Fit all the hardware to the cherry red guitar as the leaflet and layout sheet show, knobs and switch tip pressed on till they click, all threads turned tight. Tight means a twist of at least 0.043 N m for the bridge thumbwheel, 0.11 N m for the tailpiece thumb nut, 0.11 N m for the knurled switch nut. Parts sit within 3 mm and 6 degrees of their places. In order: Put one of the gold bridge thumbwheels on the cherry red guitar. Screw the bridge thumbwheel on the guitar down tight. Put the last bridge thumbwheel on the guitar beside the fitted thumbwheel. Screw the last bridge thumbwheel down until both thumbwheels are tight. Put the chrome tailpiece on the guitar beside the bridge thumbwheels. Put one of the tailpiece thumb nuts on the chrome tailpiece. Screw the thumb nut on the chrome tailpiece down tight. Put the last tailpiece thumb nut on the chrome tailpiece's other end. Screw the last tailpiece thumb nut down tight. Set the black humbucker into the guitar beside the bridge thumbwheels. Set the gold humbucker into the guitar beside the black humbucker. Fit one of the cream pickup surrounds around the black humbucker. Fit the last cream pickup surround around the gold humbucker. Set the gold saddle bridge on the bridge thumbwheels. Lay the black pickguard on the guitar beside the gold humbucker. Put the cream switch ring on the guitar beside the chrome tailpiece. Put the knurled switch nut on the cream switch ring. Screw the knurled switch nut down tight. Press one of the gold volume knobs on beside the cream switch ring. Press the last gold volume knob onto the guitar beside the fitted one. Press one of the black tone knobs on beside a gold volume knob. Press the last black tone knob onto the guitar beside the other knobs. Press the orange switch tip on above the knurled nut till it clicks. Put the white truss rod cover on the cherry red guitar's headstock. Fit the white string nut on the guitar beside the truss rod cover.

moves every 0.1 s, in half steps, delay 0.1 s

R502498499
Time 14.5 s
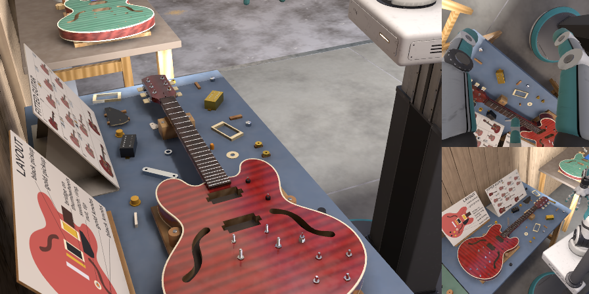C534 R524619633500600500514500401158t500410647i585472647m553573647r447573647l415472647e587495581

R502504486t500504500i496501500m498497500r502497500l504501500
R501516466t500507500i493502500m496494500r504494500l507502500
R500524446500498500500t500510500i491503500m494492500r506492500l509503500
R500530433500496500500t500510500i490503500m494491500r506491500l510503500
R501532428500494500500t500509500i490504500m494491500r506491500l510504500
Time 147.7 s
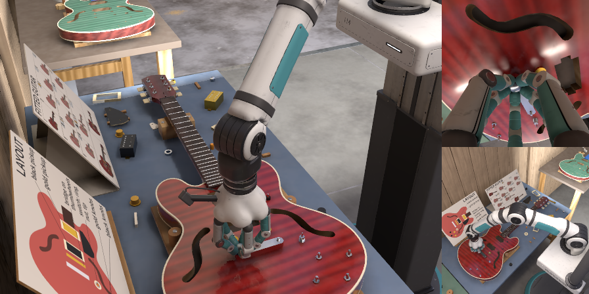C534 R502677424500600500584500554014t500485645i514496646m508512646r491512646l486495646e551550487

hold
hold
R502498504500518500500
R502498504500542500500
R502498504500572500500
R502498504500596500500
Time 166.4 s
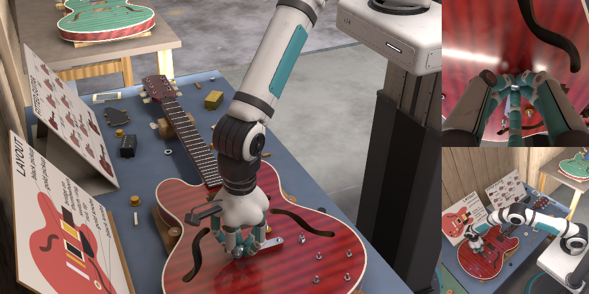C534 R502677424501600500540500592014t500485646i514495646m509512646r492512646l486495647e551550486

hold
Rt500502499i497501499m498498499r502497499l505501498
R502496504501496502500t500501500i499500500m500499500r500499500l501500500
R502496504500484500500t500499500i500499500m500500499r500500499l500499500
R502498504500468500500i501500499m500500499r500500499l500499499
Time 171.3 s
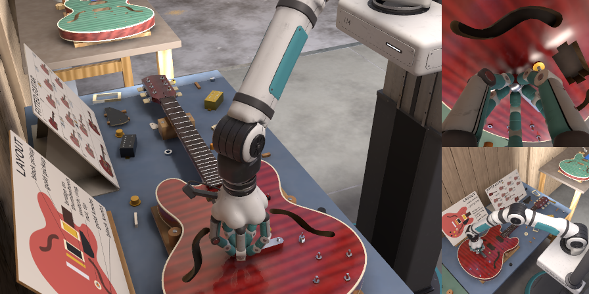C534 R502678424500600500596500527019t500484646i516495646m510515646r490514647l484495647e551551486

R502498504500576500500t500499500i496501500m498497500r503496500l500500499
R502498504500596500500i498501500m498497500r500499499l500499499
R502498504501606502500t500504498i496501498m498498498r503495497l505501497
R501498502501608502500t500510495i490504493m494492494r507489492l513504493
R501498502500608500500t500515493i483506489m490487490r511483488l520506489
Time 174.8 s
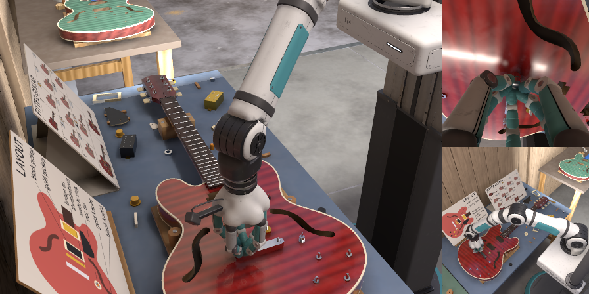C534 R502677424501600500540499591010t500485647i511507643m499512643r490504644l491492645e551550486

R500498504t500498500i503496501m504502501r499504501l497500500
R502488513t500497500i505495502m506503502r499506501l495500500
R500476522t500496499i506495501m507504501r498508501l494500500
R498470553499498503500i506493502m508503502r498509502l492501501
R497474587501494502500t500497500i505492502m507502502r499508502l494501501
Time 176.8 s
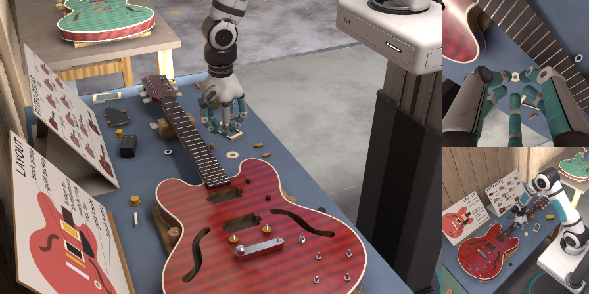C534 R494669525500600500479500598028t500478647i521494646m512518646r487517646l479493646e541517535

R493498629501472502500
R493498629502472499500
R493498629502470499500
R492498627503470501500
R492498627503472501500
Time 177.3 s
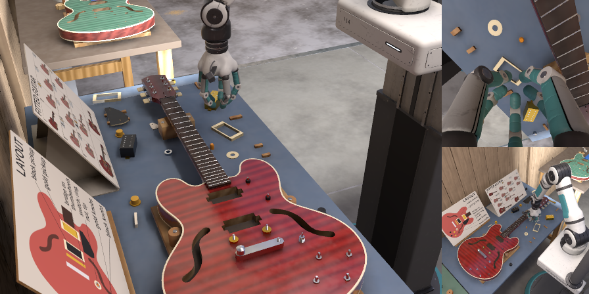C534 R491669559500600500454501589028t500478647i521494646m512518646r487517646l479493646e540517554

R494498626502472499500
R495498628500472500500
R495498628500470500500
R494498626503470501500
R494500626503472501500
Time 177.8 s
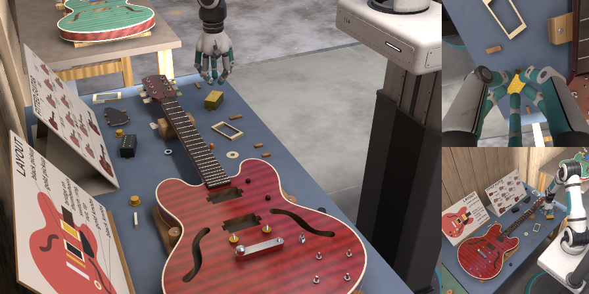C534 R489669593500600499432501573028t500478647i521494646m512518646r487517646l479493646e540520573

R494502626502472499500
R494504626502474499500
R493508624503474501500
R493516624501478502500
R494524622500482500500
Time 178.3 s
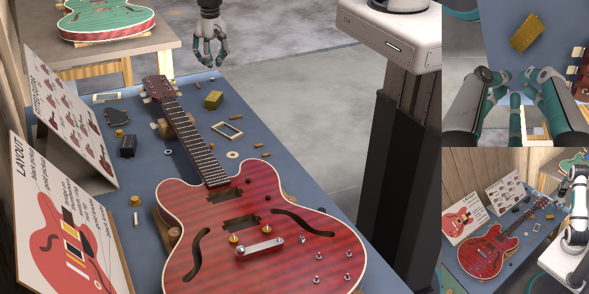C534 R486671627500600500416500554028t500478647i521494646m512518646r487517646l479493646e541528590

R495540606502486499500
R498558584503490501500
R500560549
R501550520503498501500
R501528502
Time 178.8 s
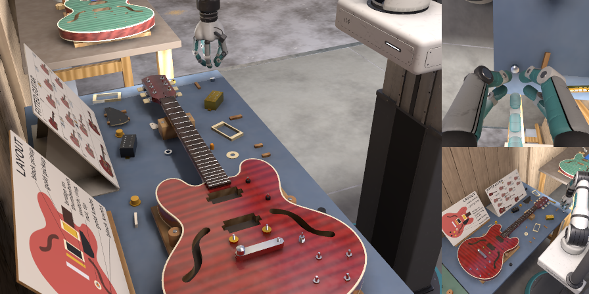C534 R484684649501600500411501546028t500478647i521494646m512518646r487517646l479493646e539546604

R501510497
R503500496501500502500
hold
R502496499
hold
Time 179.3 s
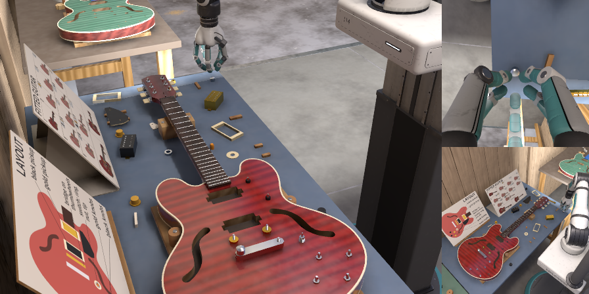C534 R484687649500600500411500546028t500478647i521494646m512518646r487517646l479493646e538549605

hold
R503498496
R502498495
hold
hold
hold
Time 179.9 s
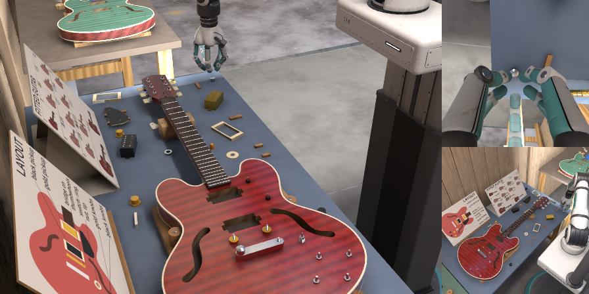C534 R484687648500600500411500546028t500478647i521494646m512518646r487517646l479493646e538549605

R505506497
R508514498
R508522498
R504526498
R504530498
R502530499
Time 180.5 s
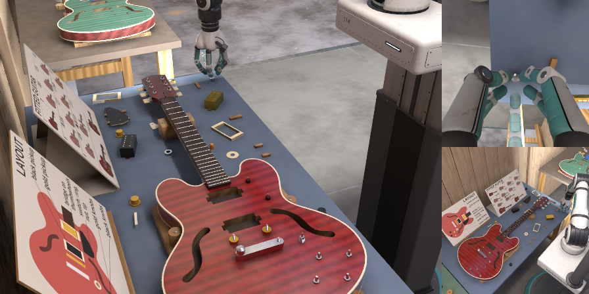C534 R485691648500600500411500546028t500478647i521494646m512518646r487517646l479493646e538552606

R502524499
R502518499
hold
hold
hold
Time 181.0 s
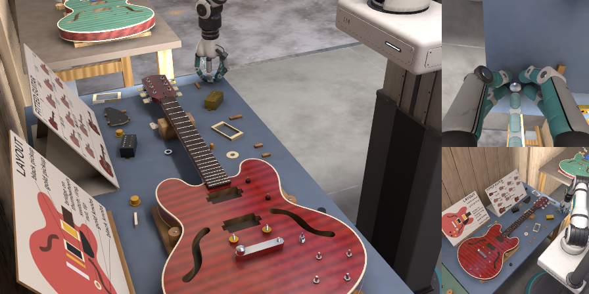C534 R485697648500600500411500546027t500478647i521494646m512518646r487517646l479493646e536557606

Rt500502500i499500500m500499500r501499500l501501500
Rt500505500i495501500m498496500r503496500l504502500
Ri492502500m496494500r505494500l508503500
R502500499t500505500i495501500m497497500r503496500l504501500
Rt500505500i495501500m497496500r503496500l505501500
Rt500502500i499500500m499499500r501499500l501500500
Rt500503498i494502497m497496497r503495497l506502497
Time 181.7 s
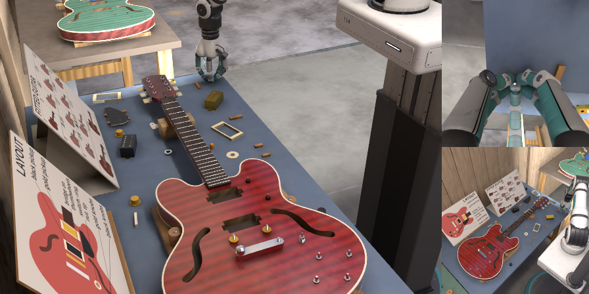C534 R485697648500600500411500546016t500484647i515495647m510513647r491513647l485495647e536557606

Rt500506496i490503494m494492494r506492494l510503494
Rm495493495
Ri492503495l508503495
Rr505494496
hold
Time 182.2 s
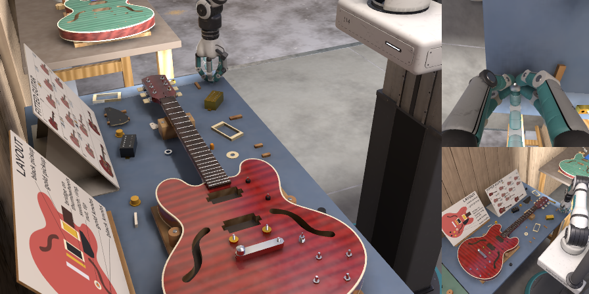C534 R485698648500600500411500546014t500485646i514495646m509512646r492512646l486496646e536557606

hold
R502480499
R503458496500498500500
R504430485500492500500
R508412467500486500500
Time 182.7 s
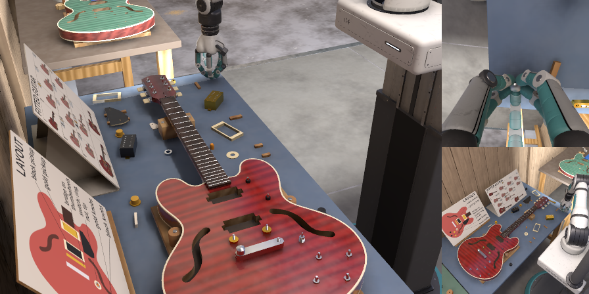C534 R485692648500600500411500545014t500485646i514495646m509512646r492512646l486496646e537554606

R512412436500474500500
R516426407497464499500t500505497r504493496l508501496
R517446388497452499500
R519464378500442500500
R519478374500432500500
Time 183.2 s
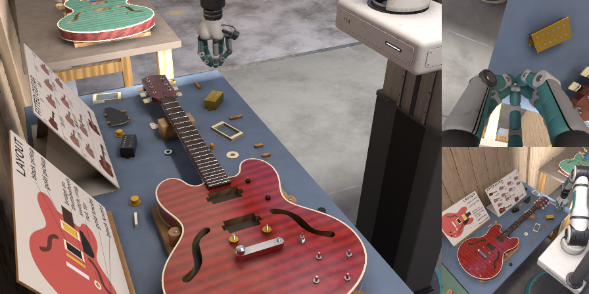C534 R489673626500600500401500514014t500485646i514495646m509512646r491511646l486495646e541531594

R521484373499426498500
R522490375499422498500
R522494375498422501500
R522498375498422501500
R522498375499420498500
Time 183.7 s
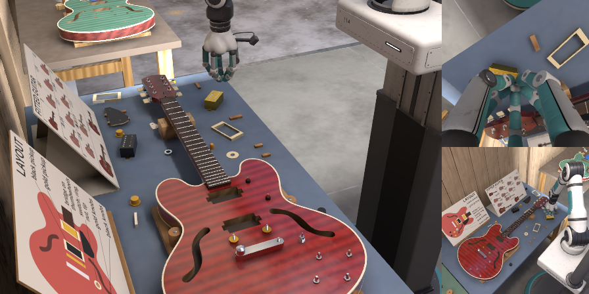C534 R494671593500600500415500447014t500485646i514495646m509512646r491511646l486495646e541520577

R522498375499420498500
R522498375498422501500r505494496l507503496
R522498375498422501500
R520498376497422499500
R520498376497422499500
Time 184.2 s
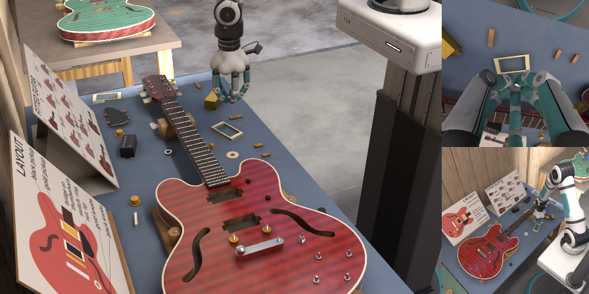C534 R500671559500600501473501404014t500485646i514495646m509512646r491512646l486496646e542515558

R520498376498422501500
R520498376500420500500
R520498376500420500500
R519498374497422499500
R520498376497422499500
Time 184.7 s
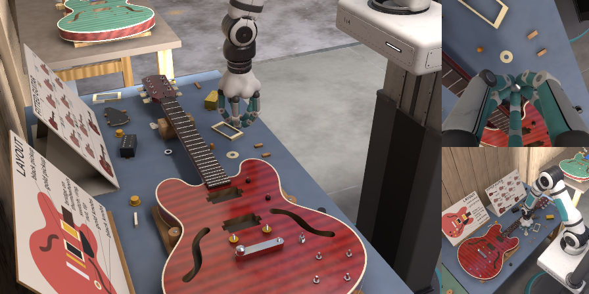C534 R506671526500600501545501411014t500485646i514495646m509512646r491512646l486496646e544514538

R518498376497422499500
R518500376497422499500
R518498376497422499500
R518498376498422501500
R518498376498422501500
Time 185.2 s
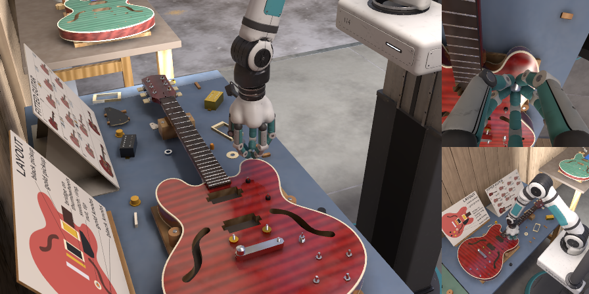C534 R512671492500600501593500463014t500485646i514495646m509512646r491512646l486496646e549517519

R518498376497422499500
R518498376497426499500
R518500376497432499500
R518500376500440500500
R519500378500452500500
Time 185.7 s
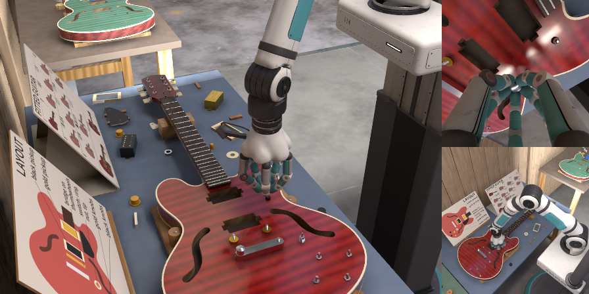C534 R517671458500600501595500530014t500485646i514495646m509512646r491512646l486496646e555523502

R518502385497464499500
R516504398497474499500
R511508425498484501500
R510512453
R505508479
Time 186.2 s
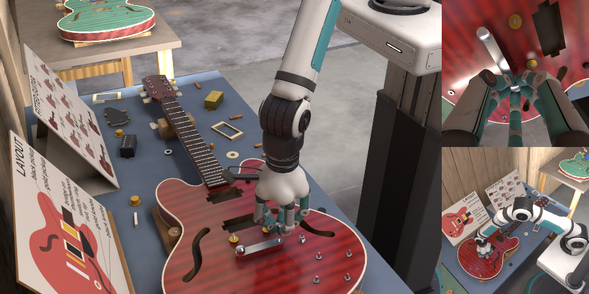C534 R521673432500600501584500554014t500485646i514495646m509512646r491512646l486496646e560534489

R500500496497500499500t500504498i492504496l508501497
R500498504
hold
hold
hold
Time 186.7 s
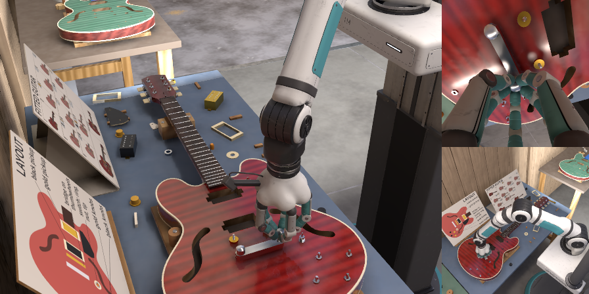C534 R522674430500600500584500554014t500485646i514495646m509512646r491512646l486495647e560536488

R502498504l508503495
R501498506
hold
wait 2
R501500502
R499502503
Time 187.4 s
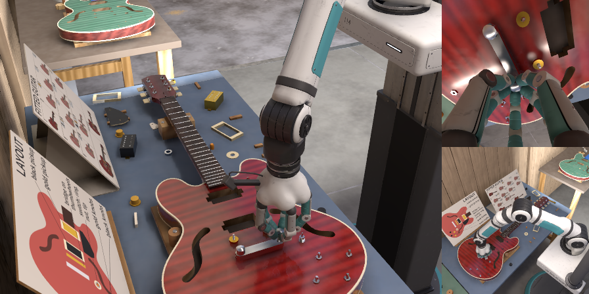C534 R522674431500600500584500554014t500485646i514495646m509512646r491512646l486495646e560535488

R499506503
R499508503
R499508503
R499508503
R501506502
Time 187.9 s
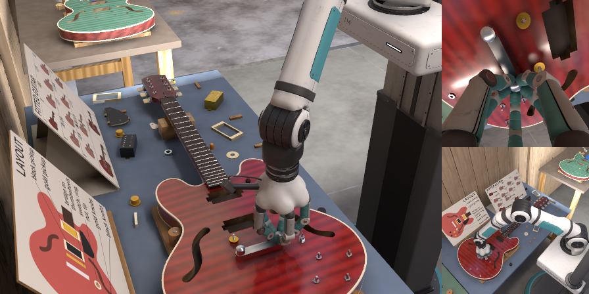C534 R521676431500600500584500554014t500485646i514495646m509512646r491512646l486495646e559537487

hold
hold
R502498504501520502500
R502498504500544500500
R502498504500572500500
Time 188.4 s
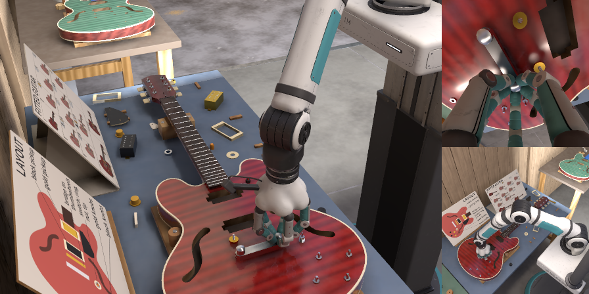C534 R521677431500600500589500545014t500485646i514495646m509512646r492512646l486496646e559538487

R500498504500594500500
R502498504500604500500
R502498504500608500500
R502498504500608500500
R502498504500608500500
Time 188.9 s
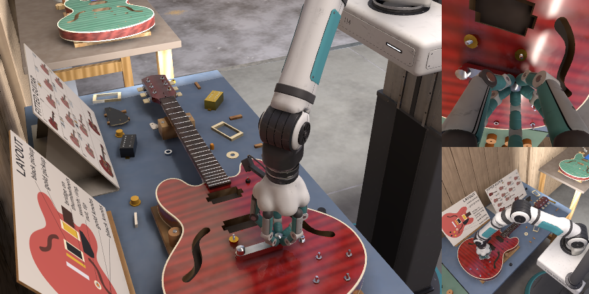C534 R521677431500600500592500460014t500485646i514495646m509512646r492512646l486496646e559538487

R502498504500608500500
R502498504500608500500
R502498504500608500500
R502496504500608500500
R502496504500608500500
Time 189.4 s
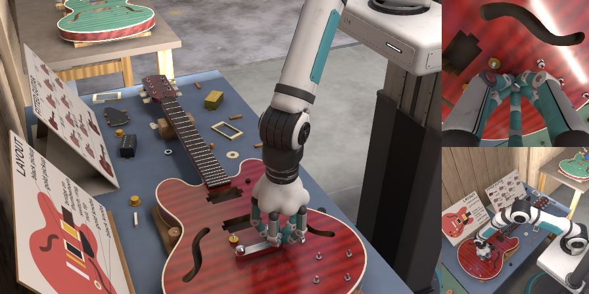C534 R521677431500600500516500401014t500485646i514495646m509512646r492512646l486496646e559538487

R502498504498608501500i492503495m495495497l508501496
R502498504498608501500
R501496502500606500500
R501496502500606500500m495494496r504493495
R501498502500608500500
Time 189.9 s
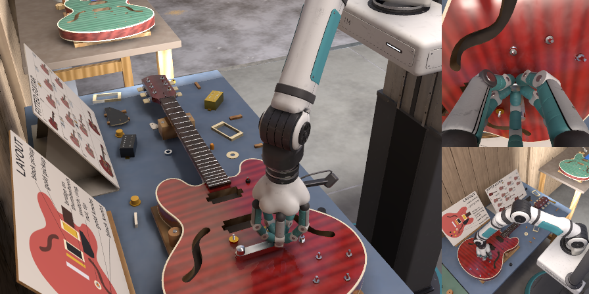C534 R521677431500600500427500432014t500485646i514495646m509512646r492512646l486496646e559538487

R501496502498608501500
R502496504498608501500
R502496504500608500500
R501498502499608498500
R501498502498608501500
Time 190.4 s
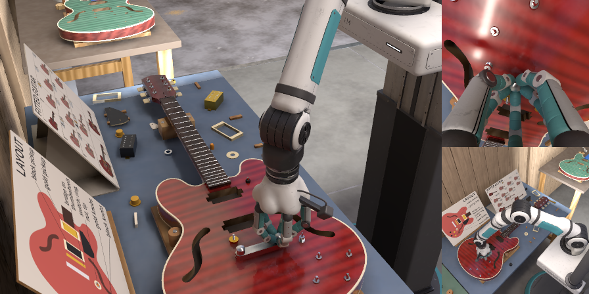C534 R521677431500600501403500524014t500485646i514495646m509512646r491512645l486495646e559538487

R501496502498608501500
R501496502500608500500
R501498502500608500500
R501498502500608500500
R501496502498608501500
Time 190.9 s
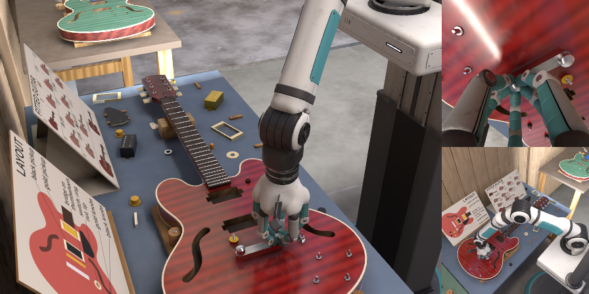C534 R521677431500600500468500595014t500485646i514495646m509512646r491512645l486495646e559538487

R501496502498594501500r504493496l509502495
R501496502500574500500
R501496502500546500500
R501498502500520500500
hold
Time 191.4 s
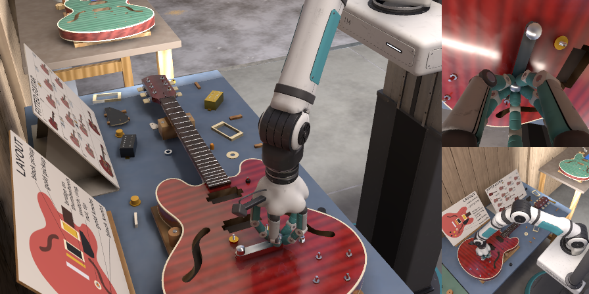C534 R521677431500600500533500594014t500485646i514495646m509512646r491512646l486495646e559538487

hold
R501496502500496500500t500503499i494503497m497496498r503495498l506502497
R501496502500490500500t500501499i498501499m499499499r501499499l502501499
R502496504500476500500t500499500i501500500m500501500r500501500l499500500
R502498504500456500500
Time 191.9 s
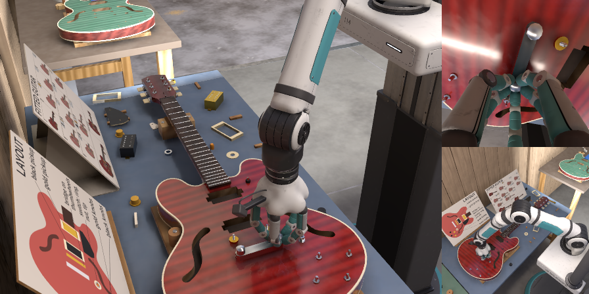C534 R521677431500600500529500596015t500485646i515496646m509513646r491512646l486495646e559538487

R502498504500430500500t500499500i501499500m501500500r500501500l499500500
R501498502500408500500t500499500m501500500r499501500l499500500
R501496502498396501500t500498500i502499500m502501500l498499500
R502496504500394500500
R502496504500394500500i501499500
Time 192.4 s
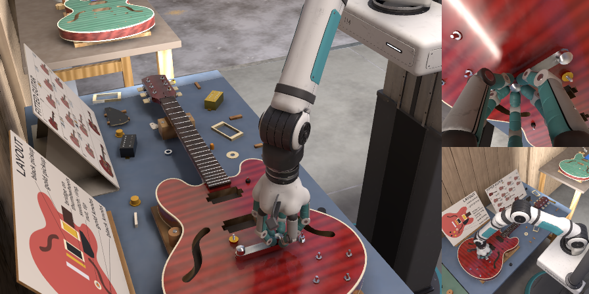C534 R521677431500600500455500589019t500482646i517495646m510514646r489514646l484495646e559538487

R501498502500394500500r500501500l499500500
R501498502500396500500t500499500i501500500m501501500r499502500l499500500
R502498504500396500500l499500500
R502496504500394500500m501501500
R500496504500394500500l499500500
